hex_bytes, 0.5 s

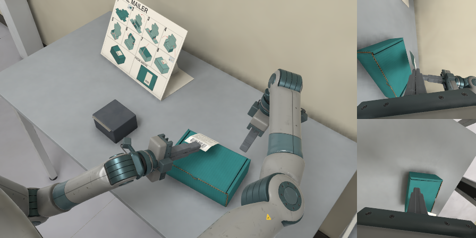R 196 886 662, -29 96 -6, -51 -20 -84, 0. L 41 869 649, 76 35 54, 21 -93 31, 0. Base. Camera 1038, -1 75 66, 100 1 0

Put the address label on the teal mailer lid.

8027FB802800800800FF97AB7ED82C800800800FFF800800800
